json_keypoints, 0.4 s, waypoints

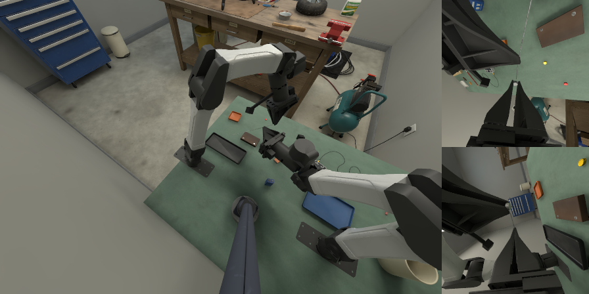R 301 89 140, 33 94 -13, -10 -10 -99, 0. L 347 72 146, -2 -50 -87, 62 67 -40, 9. Camera -105 37 628, 41 28 -87, 56 -83 0
{"right": {"points": [261.8, -23.2, 155.2, 301.8, 90.2, 149.5, 299.8, 88.2, 129.7]}, "left": {"points": [348.7, 132.0, 250.0, 355.7, 81.8, 140.2, 337.7, 62.2, 151.9]}}

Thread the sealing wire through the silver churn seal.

{"right": {"points": [268.3, -28.0, 155.2, 310.9, 84.5, 149.4, 308.8, 82.5, 129.7]}, "left": {"points": [348.7, 132.0, 250.0, 354.2, 80.2, 141.2, 339.1, 63.8, 150.9]}}
